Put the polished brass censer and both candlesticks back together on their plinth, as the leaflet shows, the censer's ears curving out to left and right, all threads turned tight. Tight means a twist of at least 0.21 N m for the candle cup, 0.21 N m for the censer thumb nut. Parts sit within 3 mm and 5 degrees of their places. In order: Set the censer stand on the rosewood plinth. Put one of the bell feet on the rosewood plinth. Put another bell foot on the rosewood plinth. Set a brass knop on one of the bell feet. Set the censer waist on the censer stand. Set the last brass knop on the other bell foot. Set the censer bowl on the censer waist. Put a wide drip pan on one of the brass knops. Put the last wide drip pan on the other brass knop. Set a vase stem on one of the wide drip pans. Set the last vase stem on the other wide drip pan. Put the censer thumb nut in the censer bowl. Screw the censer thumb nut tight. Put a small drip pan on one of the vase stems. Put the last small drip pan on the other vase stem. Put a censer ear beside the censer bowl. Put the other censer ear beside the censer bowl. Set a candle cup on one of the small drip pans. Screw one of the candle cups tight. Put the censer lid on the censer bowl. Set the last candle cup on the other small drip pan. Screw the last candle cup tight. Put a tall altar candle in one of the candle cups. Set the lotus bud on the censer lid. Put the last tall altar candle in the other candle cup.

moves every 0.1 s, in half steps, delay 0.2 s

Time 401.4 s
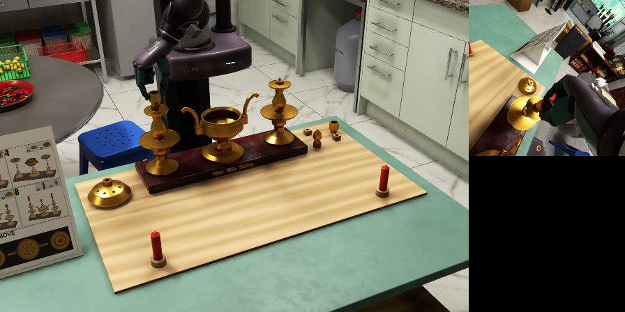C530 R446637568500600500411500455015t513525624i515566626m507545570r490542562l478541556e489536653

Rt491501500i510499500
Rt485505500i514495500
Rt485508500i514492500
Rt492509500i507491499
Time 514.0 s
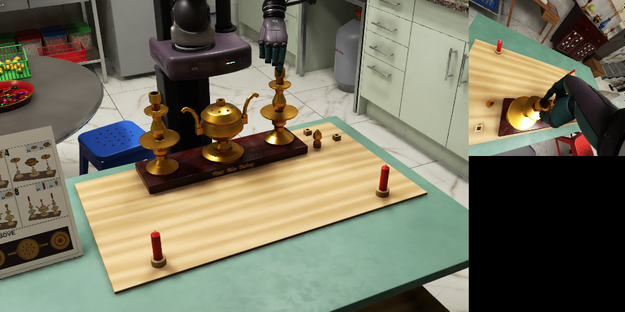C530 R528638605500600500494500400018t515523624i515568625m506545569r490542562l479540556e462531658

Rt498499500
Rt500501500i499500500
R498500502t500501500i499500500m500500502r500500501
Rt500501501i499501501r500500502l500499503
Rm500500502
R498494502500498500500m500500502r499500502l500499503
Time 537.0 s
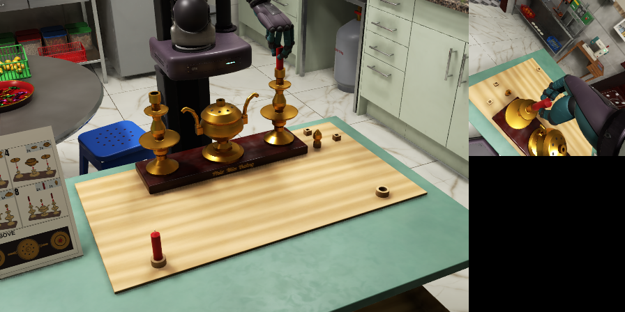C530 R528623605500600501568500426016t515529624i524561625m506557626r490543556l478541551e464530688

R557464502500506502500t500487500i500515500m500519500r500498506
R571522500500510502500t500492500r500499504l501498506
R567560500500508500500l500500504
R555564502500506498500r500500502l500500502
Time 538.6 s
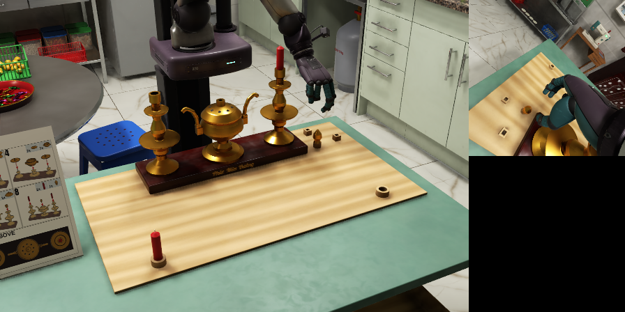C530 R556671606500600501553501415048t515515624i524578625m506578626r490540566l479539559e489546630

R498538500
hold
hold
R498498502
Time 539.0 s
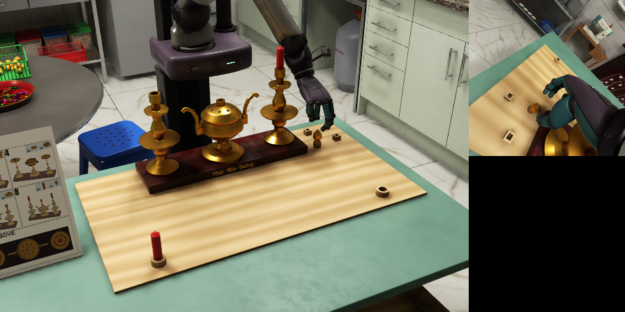C530 R557680606500600501552501414048t515515624i524578625m506578626r490540566l479539559e495553623

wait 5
R498520502t500505500i500495500m500495500
R495540503
R495552503t500505500i500495500m500495500
R498546502t500505500i500495500m500495500
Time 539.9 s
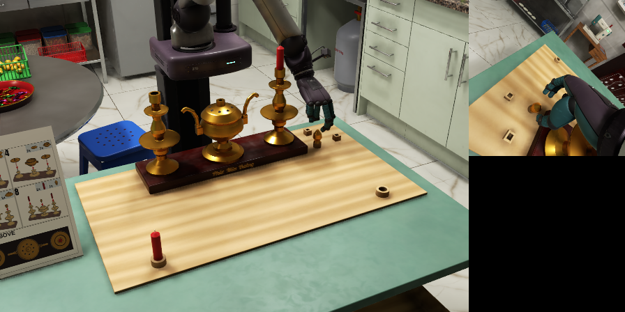C530 R557682606500600501552501414044t515517624i524576625m506576626r490540566l479539559e496555621

R498528502t500504500i500495500m500495500
R498512502t500504500i500495500m500495500
Rt500505500i500495500m500494500
Rt500505500i500495500m500495500
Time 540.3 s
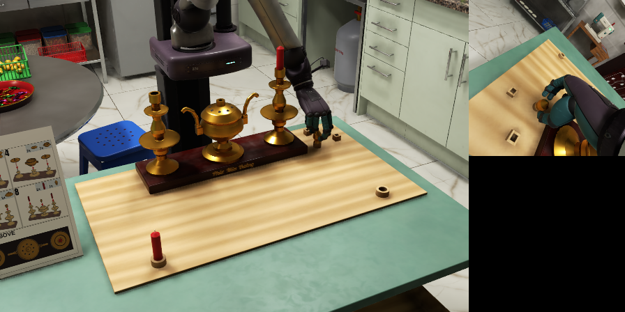C530 R557690607500600501552501414032t515523625i524569625m506570626r490540566l479539559e499561617

Rt500505500i500495500m500494500
Rt500505500i500495500m500494500
Rt500501500i500497500m500499500
Rt500506498i499498499m500498498
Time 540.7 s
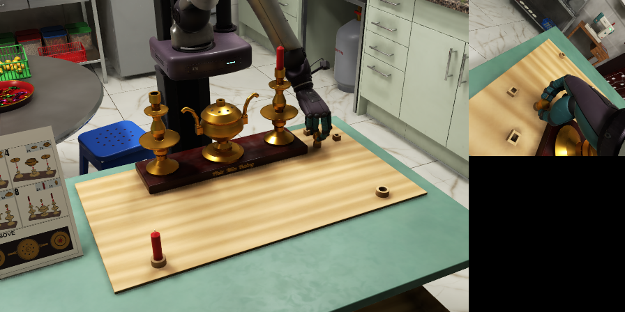C530 R557690607500600501552501414022t515527625i524564626m506564626r490540566l479539559e499561617

Rt501511497i499496498m500496497r500500497l500500498
Rt501515496i499494498m500493497
Rt501512497m500494498r500500497l501500497
Rr500500497
Rr500500497l501501498e483514479
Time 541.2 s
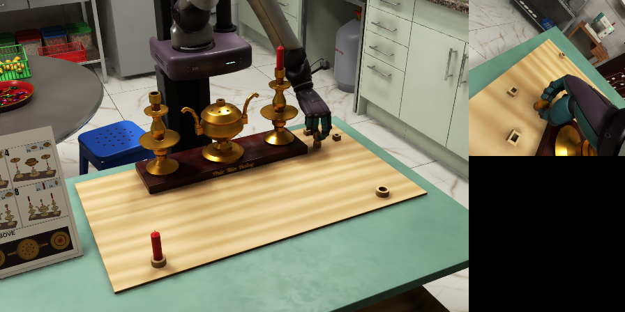C530 R557690607500600501552501414019t515529624i524563625m506563625r490540563l479539557e499561617

Rl500500498e467528458
Rr500500497l500500498e454542441
Re450548438
Rr500501497l500501498e448558438
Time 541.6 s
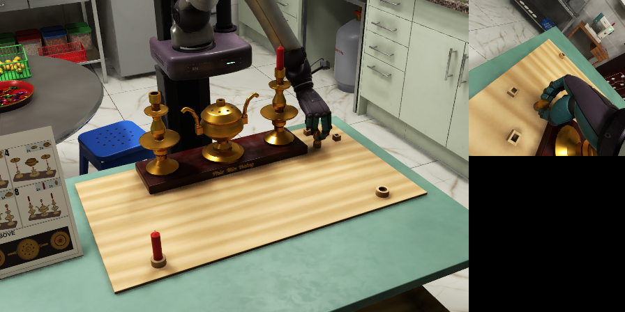C530 R557690607500600501552501414019t515529624i524563625m506563625r490540561l479540555e494564611

R498490500e451544453
R498466500e458506482
R495440505r500501499l500501498
R491416519498496498500
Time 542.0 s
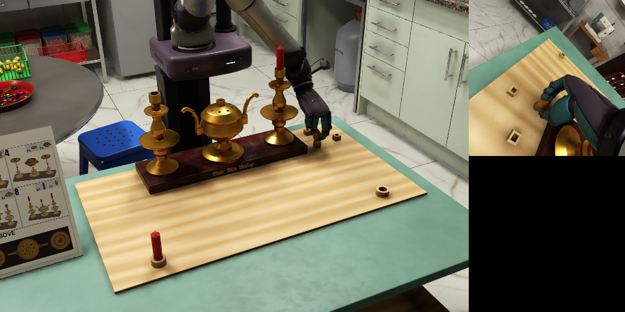C530 R557689606500600501552501414019t515529624i524563625m506563625r490541558l479541553e485571603

R486402532498492500500t501513496i498493498m500494498r500501499
R480390545500488500500t501514496r499501499
R478382555500486500500e436402584
R475378559500486500500r499501499
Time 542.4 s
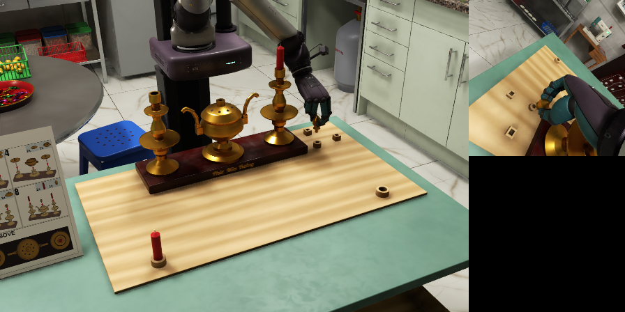C530 R555674610500600500554500416019t515529624i524563625m506563625r490542557l478541551e478557612

R475378561500486500500
R475378561502486500500e417418625
R475382559502486500500e416430633
R476396553502486500500e418452618
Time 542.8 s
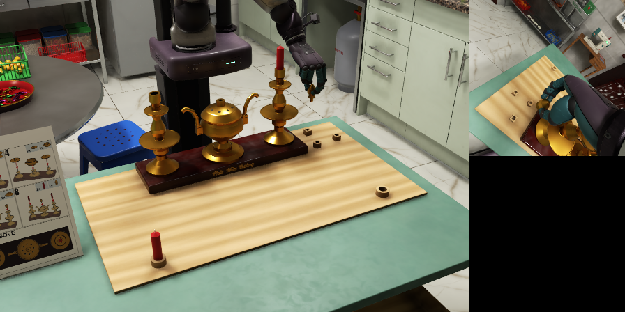C530 R551653620501600500561499421019t515529624i523564625m506563625r489542556l478542551e465540632

R478408547502486500500e418482565
R466416543502486500500e395522487
R443414535502484500500e365558434
R413422521500482498500
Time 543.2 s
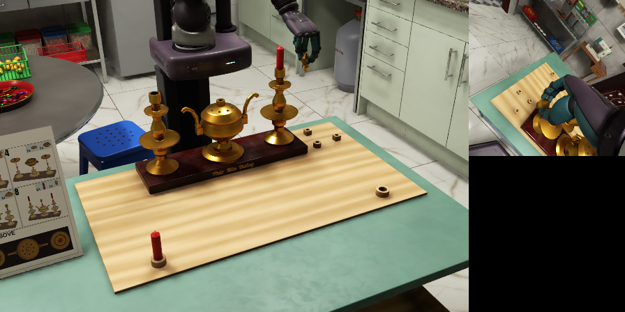C530 R547635630500600500568500426019t515529624i523564625m506563625r489542556l478542551e449535645

R388446503500482498500
R373478486500482500500
R369502473500484500500
R368516466500484500500
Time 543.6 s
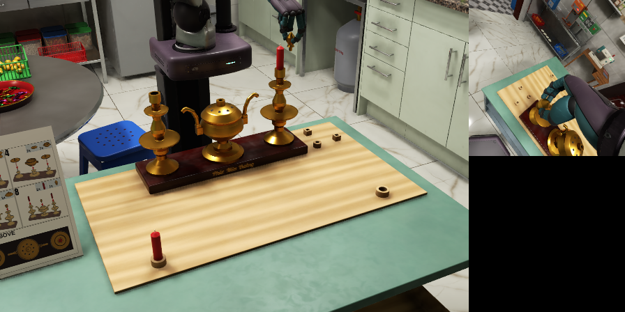C530 R532623633501600500575500434019t515529624i523564625m506563625r489542556l478542551e420553633

R368522465500486500500
R369524463502486500500
R371524461500486500500e384686571
R379524450500484500500e414680572
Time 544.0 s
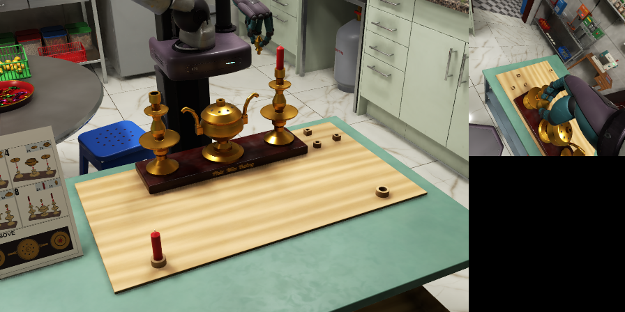C530 R509626627501600500581499441019t515529624i523564625m506563625r489542556l478542551e393582636

R392526432500482502500e443656561
R419526408500482502500e475616528
R455526386500484502500e499578482
R488526372500484500500
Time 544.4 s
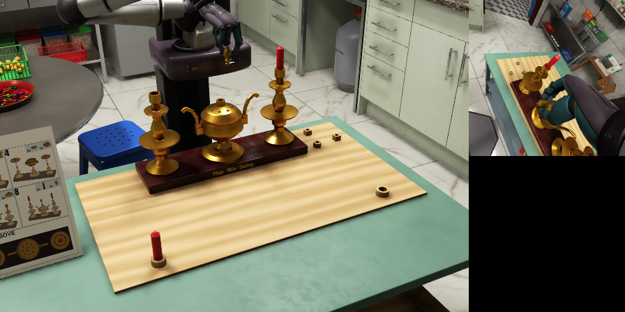C530 R488630617501600500587499450019t515529624i523564625m506563625r489542556l478542551e381610647

R509524368500484502500
R516526385500488502500e531512426
R514534419500492502500
R510534455
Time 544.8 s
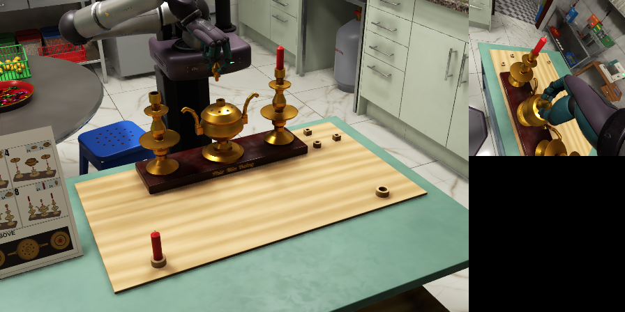C530 R485634595500600501591500459019t515530624i523564625m506563625r489542556l478542551e385616636

hold
hold
R500502500
hold
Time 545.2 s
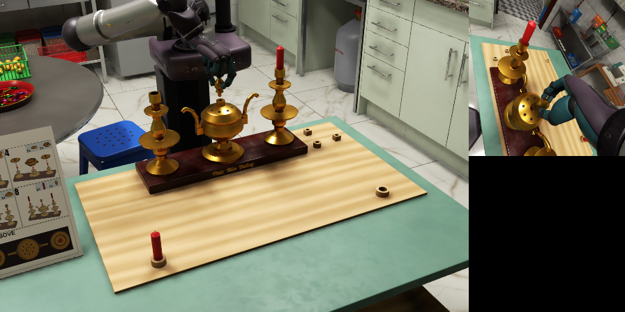C530 R487639587500600501592500461019t515530624i523564625m506563625r489542556l478542551e387618632

hold
hold
hold
R504498503
hold
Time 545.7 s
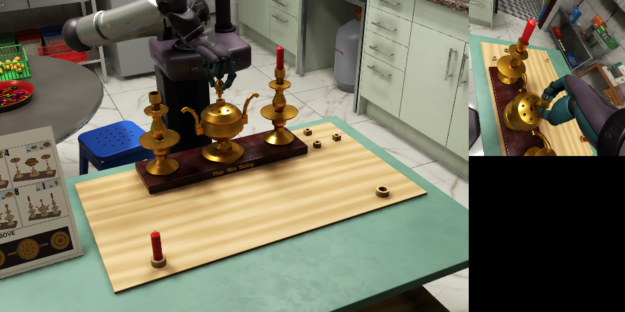C530 R487640587500600500592500461019t515530624i523564625m506563625r489542556l478542551e387618633

hold
hold
R500500502
R500504502498500498500
R500508502496500497500
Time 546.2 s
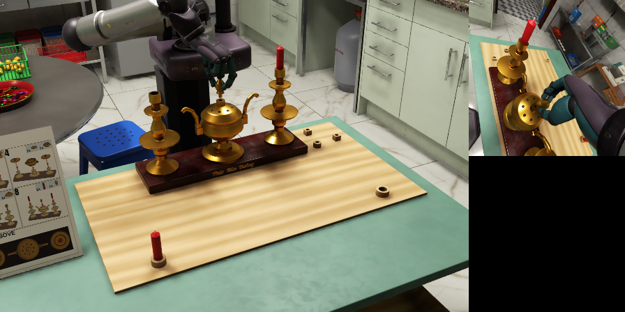C530 R487639587500600500592500461019t515530624i523564625m506563625r489542556l478542551e387618632

R502512502
R502512502
R502512502t500513497i499492498r500501500
R502512502
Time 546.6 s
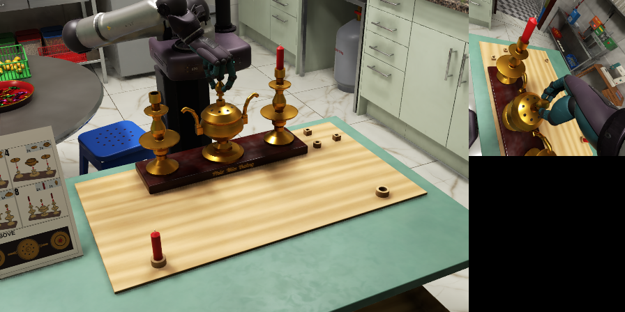C530 R487642587501600499592499461019t515530624i523564625m506563625r489542556l478542551e386620633

R502512502
R500512502e500514502
R500512502
R502512502
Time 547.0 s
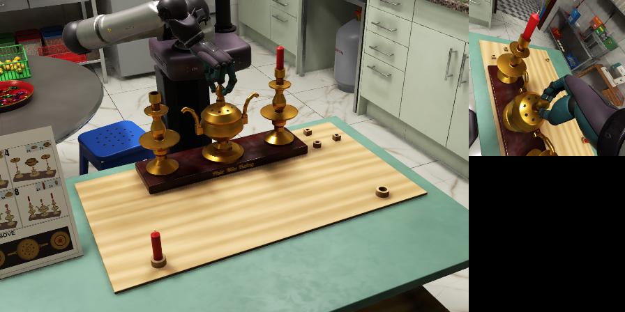C530 R487644587501600499592499461019t514529624i524563626m506563625r490543556l478542551e386621634

R502508502
R502498502
hold
hold
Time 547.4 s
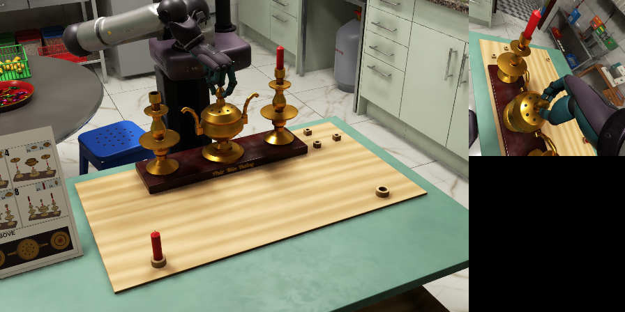C530 R487645587501600499592498461019t514529624i524563626m506563625r490543556l478542551e386622634

Rt502514496
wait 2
R500500502t502513496
Rt501506499i500497499m500497499
R500496500t500499500i500501500m500501500
R500474500t500497500i500502500m500502500
R497452493500502500500t500496500i500504500m500504500
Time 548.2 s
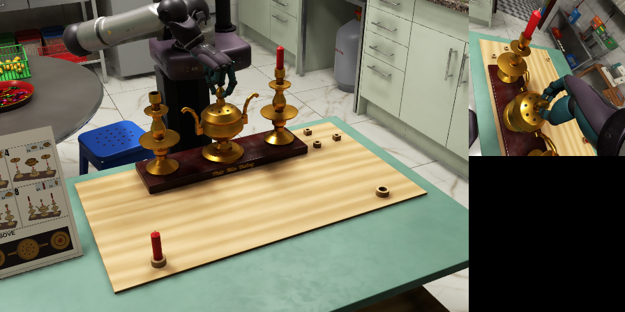C530 R487645587501600499592499461020t514528625i524563626m506563625r490543556l478542551e386622634

R488456465500512500500t500489500i500512500m500511500r500498502l500499502e506466489
R480478431500524500500t500489500i500512500m500512500r500498504l500499503e507478485
R470506403500534500500t501492500r500498507l501497504e507490483
R467524391500538500500l501499505e509496483
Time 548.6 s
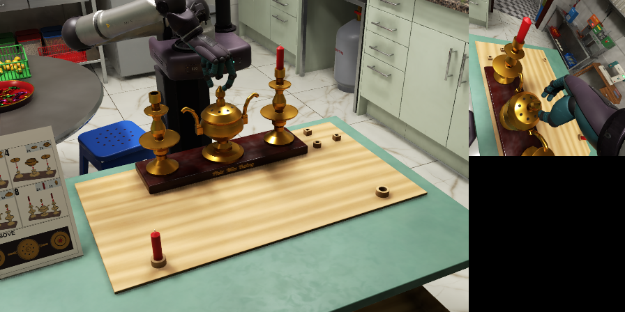C530 R485638581501600499590499455039t514520625i524573626m506573625r490542558l478541552e387617632

R463534386500538500500r500500503e512498480
R462536384500540500500r500500502l500500503e515500474
R462536382500540502500r500500502e517498471
R462536382500540502500l500500502e520498465
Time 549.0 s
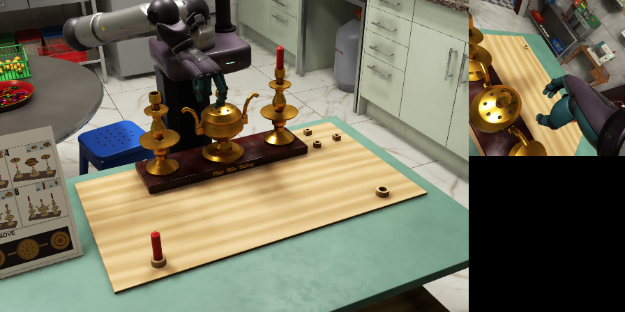C530 R479643561501600500577499436046t515516625i524577626m506577625r490541563l478539557e389617629

R464536384498540502500r500500502e525500462
R464536384498540500500e527500460
R464536384498540500500l501500501e532502457
R462536382498540500500e537500454
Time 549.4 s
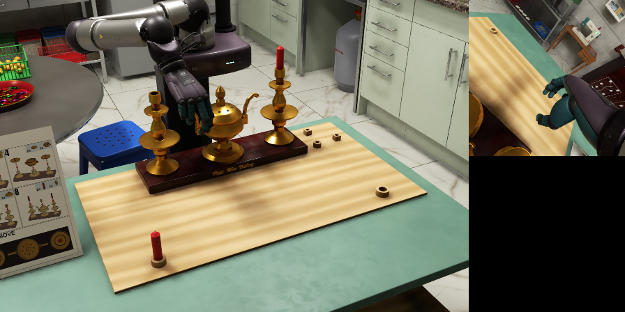C530 R472650539501600500559500419046t515516625i524577626m506577625r490541566l478539559e393617622

R462536384498540502500e541502450
R462536384498540502500e546504445
R464534384498540502500e554502445
R464536382500540502500e565504442
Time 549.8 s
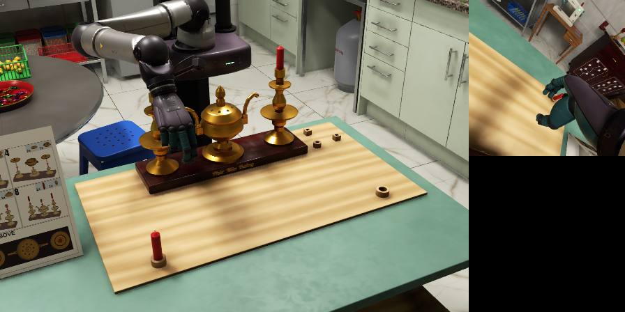C530 R465657518501600501537500407046t515516625i524577626m506577625r490541566l479539560e400617614

R464534382500538502500e574508440
R464536384498538502500
R463536386498540502500
R466536392498538502500
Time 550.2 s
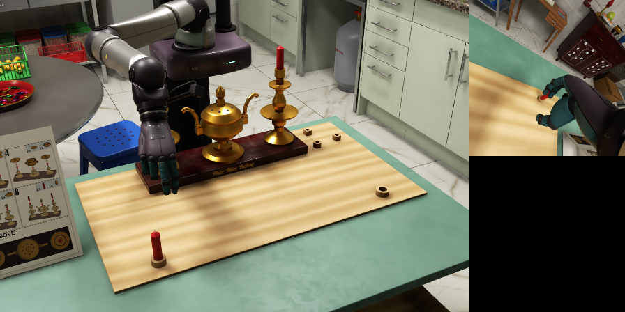C530 R459663497501600501515501401046t515516625i524577626m506577625r490541566l479539560e413618603

R475538421498528502500
R486540453498518502500
R493528481
hold
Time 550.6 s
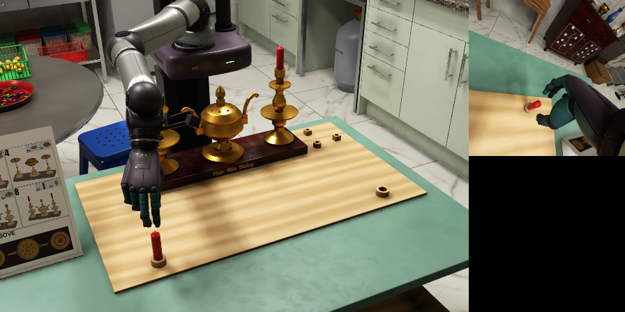C530 R454670481500600501496501400046t515516625i524577626m506577625r490541566l479539560e428619594

hold
R502500502
hold
R502502502t500505500i500494500m500495500
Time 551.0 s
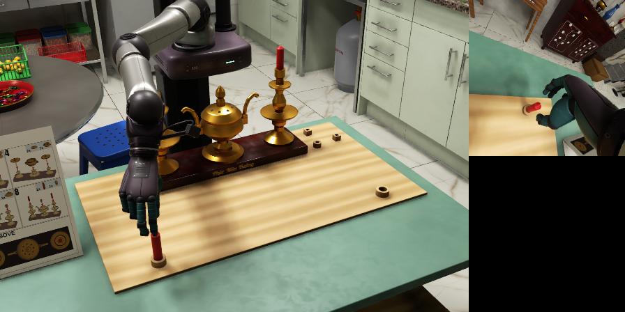C530 R453672480500600500495500400046t515516625i524577626m506577625r490541566l479539560e430620594

R502516502e504520499
R502532500t500505500i500494500m500495500e506524501
R502548500t500505500i500494500m500495500e508528499
R502550500t500505500i500494500m500495500e511526498
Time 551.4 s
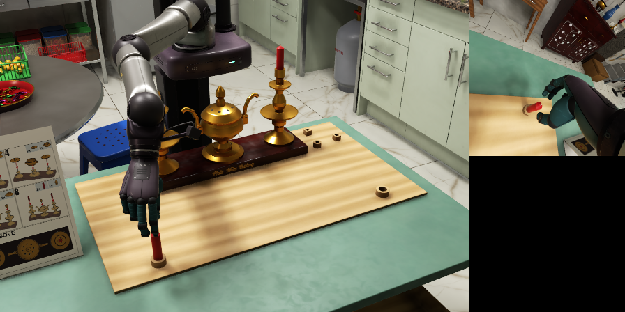C530 R454675480500600500495500400036t515520625i524571626m506572625r490541566l479539560e430622594

R504548503i500494500m500495500
R502538502t500505500i500494500m500495500
R499522504t500505500i500494500m500495500
R499508504t500505500i500494500m500495500
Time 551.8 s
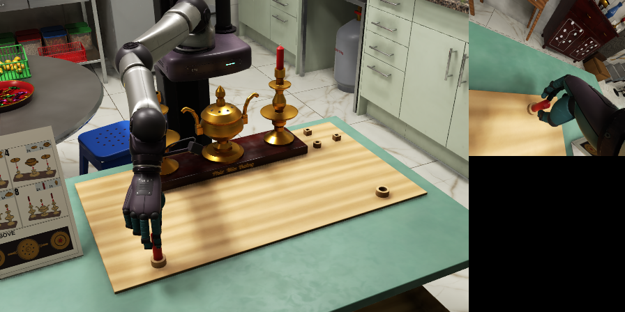C530 R454684480500600500495500400025t515525625i524564626m506566625r490541566l479539560e431626593

Rt500505500i500494500m500495500
Rt500505500i500494500m500495500
Rt500501500i500497500m500495500
Rt500504499i499497499m500498499
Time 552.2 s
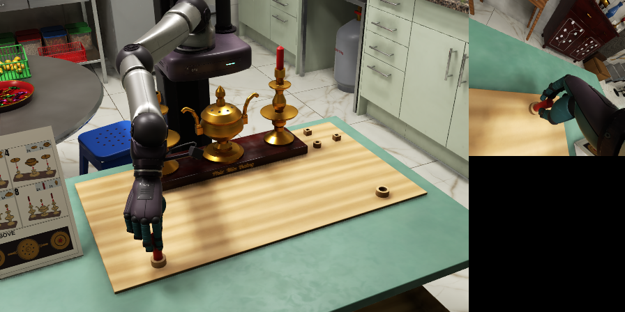C530 R454685480500600500495500400015t515530625i524559626m506561626r490541566l479539560e431627593

Rt501511497i498494498m500496498r500500498l500500498
Rt501518495i498492497m500495497r500500497
Rt501517495m500494497l501500497
Rt501517495i498491497m500493497r500500497
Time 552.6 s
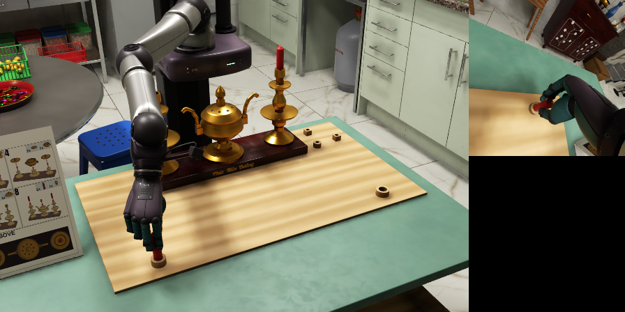C530 R454685480500600500495500400012t515531625i524557626m506560625r490541565l479539558e431627593

Rm500492497r500500497l501501497
R500496502t502517494i498490496
R500478502t502518494m499491496r500500497l500500498
R499454506l500500498
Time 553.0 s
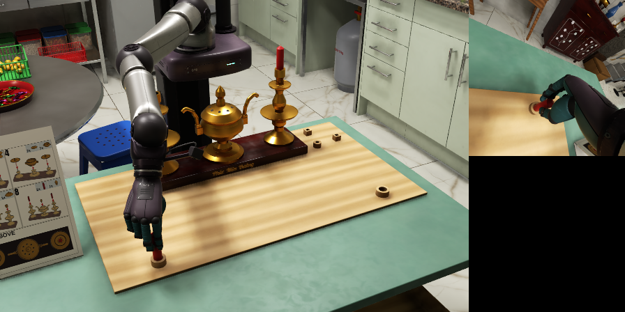C530 R454685480500600500495500400012t515531625i524557626m507560626r490541561l479540555e431627593

R498434522r500501497l500500498
R496426546t502519494l500501498e441466524
R493424574500502500500e415468542
R492424594r500501498l500501498
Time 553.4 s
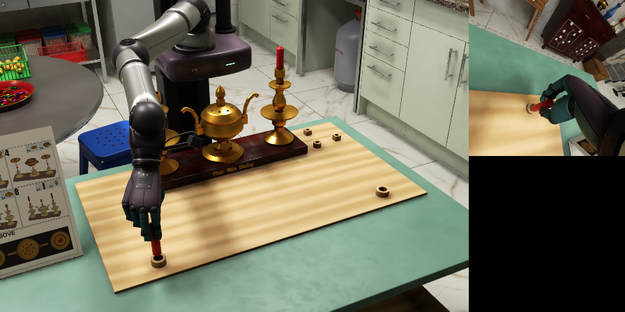C530 R454676483500600500495500400011t515532624i524556626m506560625r490541558l479540553e426621595

R492424604500504500500
R493426606
R493424606502504498500e428458562
R492424604502504498500e436456564
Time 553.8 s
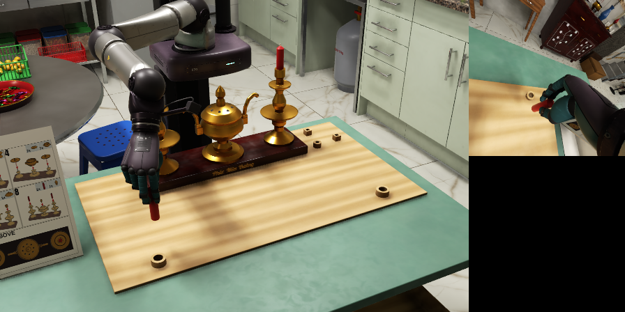C530 R452664497500600499493499400011t515532624i524556626m506560625r490542557l478541551e413616603

R492420604e444458561
R492420604502504500500e450452562
R494420605e457454561
R492420602502504500500e461456562
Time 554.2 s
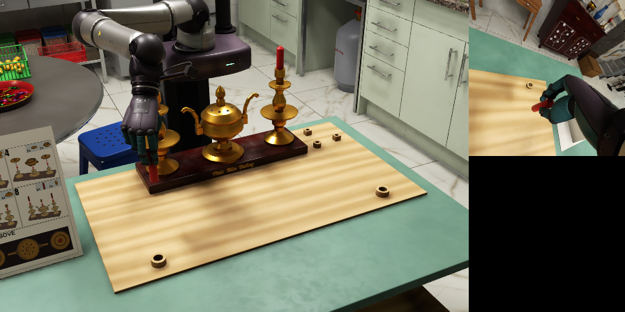C530 R450649518500600499490499400011t515532624i524556626m506560625r490542556l478541551e398606617

R494418603e464456565
R494418603502504500500e468454565
R494418605e472456566
R492418602502504498500e474458568
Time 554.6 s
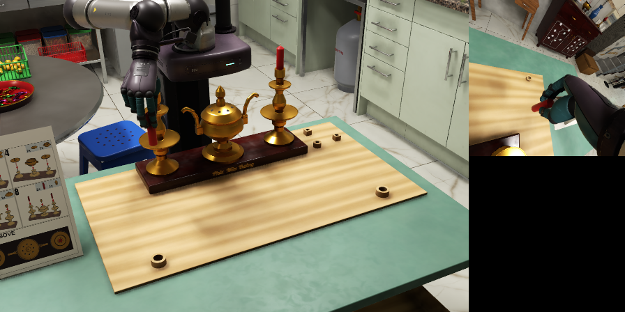C530 R449635536500600499488499401011t515532624i524556626m506560625r490542556l478541551e391598629

R492420602500504498500e477460571
R492422602e482464570
R494440605502504500500e479474571
R494462601e480486568
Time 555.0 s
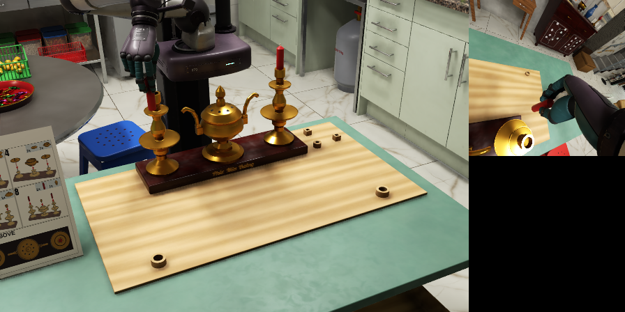C530 R447621553500600499486499401011t515532624i524556626m506560625r490542556l478541551e387591642

R497496577502502500500
R498518544t503518494r499501499l500501500
R501522518
R501512506
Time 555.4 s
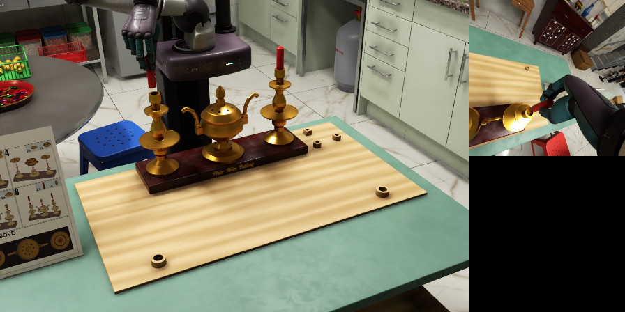C530 R446618568500600500484500401011t515532624i524556626m506560625r490542556l478541551e383590652

hold
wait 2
R502500500
R504506501
R506510501
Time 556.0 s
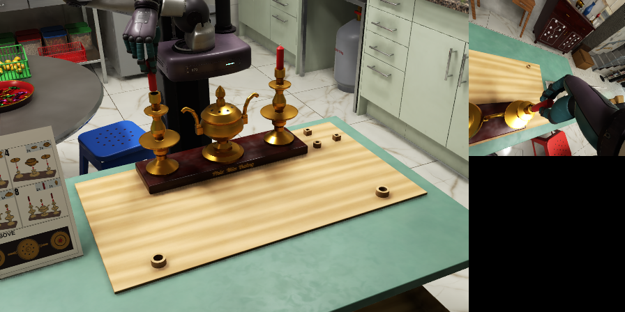C530 R446620568500600500484500401011t515532624i524556626m506560625r489543556l478542551e383591652

R506512503
R504512503
R502512502
R500512500
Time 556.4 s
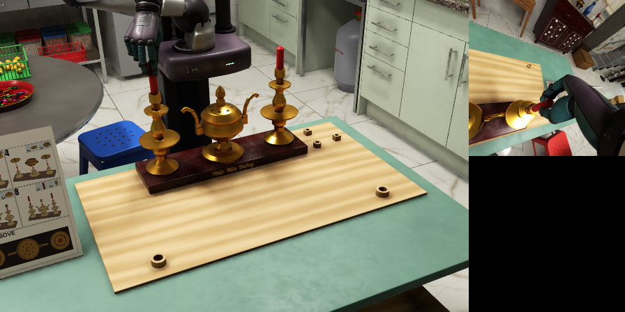C530 R447622568500600500484500401011t515532624i524556626m506560625r489543556l478542551e383591652

R502498502
R502498502
hold
hold
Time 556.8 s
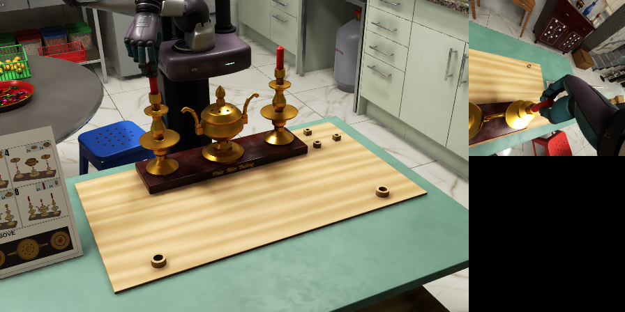C530 R447622568500600500484500401011t515532624i524556626m506560625r489543556l478542551e383591652

hold
hold
R502494502
R502488502
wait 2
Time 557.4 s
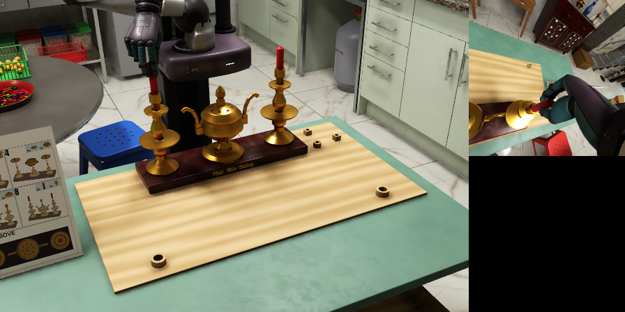C530 R447621568500600500484500401011t515532624i524556626m506560625r489543556l478542551e383590652

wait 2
R500500500
R500502500
R500504500
R502508500
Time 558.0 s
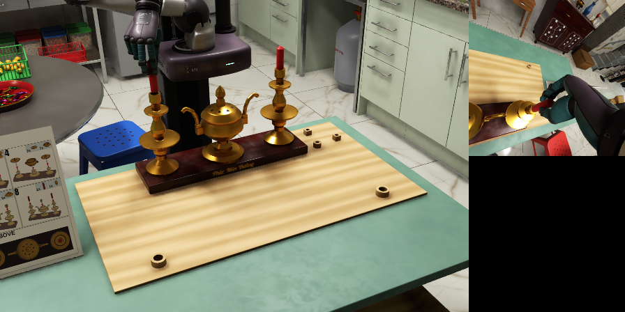C530 R447621568500600500484500401011t515532624i524556626m506560625r489543556l478542551e383590652

R502510500
R502512502
R502512502
R502512502
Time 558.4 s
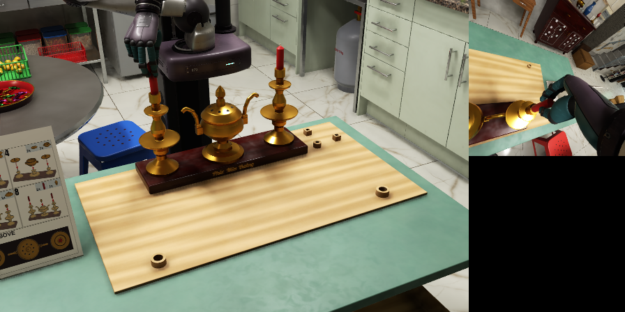C530 R447623568500600500484500401011t515532624i524556626m506560625r489543556l478542551e383591652

R502512502
R502512502
R502512502
R502512502e496512497
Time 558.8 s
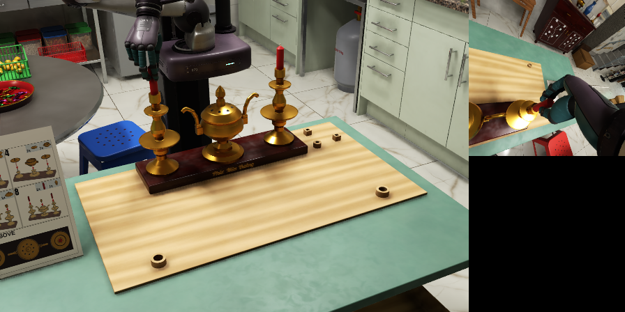C530 R447625568500600500484500401011t515532624i524556626m506560625r489543556l478542551e383591653

R502512502
R502512502
R502510500
hold
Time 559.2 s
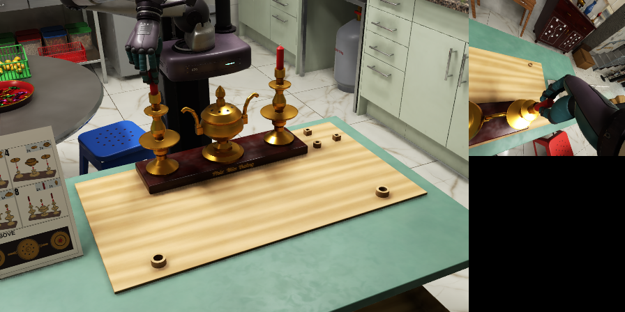C530 R447627568500600500484500401011t515532624i524556626m506560625r489543556l478542551e382593652

R502498502
hold
hold
hold
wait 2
